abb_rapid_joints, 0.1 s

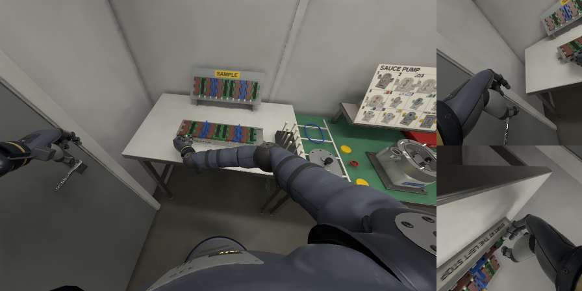R joints 57 3 -99 62 -20 -49 4, 670 48 61, 91 -37 -17, 30 89 -34, 21, tips 15 28 124, 23 64 125, 6 65 125, -10 40 66, -21 39 60. L joints 79 94 -82 130 50 -48 52, 477 375 287, 26 0 -97, -97 0 -26, 29, tips 15 -17 125, 15 -77 125, 6 -44 74, -10 -40 66, -22 -39 60. Torso joints 820. Base. Head -11 52. Camera 122 -14 664, 60 -12 -79, -19 -98 0
T_ROB_R: MoveAbsJ [56.6,3.0,-99.3,62.4,-20.2,-49.2,3.9], vmax, fine, tool0;
T_ROB_R: g_MoveTo 21.3;
T_ROB_R: Set_thumb [14.9,28.1,124.0];
T_ROB_R: Set_index [23.4,63.6,124.8];
T_ROB_R: Set_middle [5.8,65.1,125.3];
T_ROB_R: Set_ring [-9.6,40.3,65.9];
T_ROB_R: Set_little [-21.5,39.3,59.8];
T_ROB_L: MoveAbsJ [79.0,94.4,-82.2,130.3,50.2,-48.0,52.0], vmax, fine, tool0;
T_ROB_L: g_MoveTo 28.5;
T_ROB_L: Set_thumb [15.1,-16.8,124.6];
T_ROB_L: Set_index [14.9,-76.9,125.0];
T_ROB_L: Set_middle [6.5,-43.7,74.1];
T_ROB_L: Set_ring [-10.0,-40.0,65.8];
T_ROB_L: Set_little [-21.6,-39.5,59.7];
Set_torso [819.8];
Set_base [0.0,0.0,0.0];
Set_head [-11.2,52.0];

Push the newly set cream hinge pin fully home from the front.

T_ROB_R: MoveAbsJ [56.7,2.9,-99.2,61.5,-20.4,-48.8,4.1], vmax, fine, tool0;
T_ROB_R: g_MoveTo 22.2;
T_ROB_R: Set_thumb [15.3,27.7,124.0];
T_ROB_R: Set_index [23.5,65.7,125.4];
T_ROB_R: Set_middle [5.7,65.9,125.3];
T_ROB_R: Set_ring [-9.6,39.6,65.8];
T_ROB_R: Set_little [-21.5,39.4,59.4];
T_ROB_L: MoveAbsJ [79.0,94.1,-82.2,130.1,50.1,-48.1,52.0], vmax, fine, tool0;
T_ROB_L: Set_thumb [15.1,-16.5,124.4];
T_ROB_L: Set_index [14.9,-76.8,125.0];
T_ROB_L: Set_middle [6.5,-43.7,74.2];
T_ROB_L: Set_ring [-10.0,-40.1,65.6];
T_ROB_L: Set_little [-21.1,-39.6,59.5];
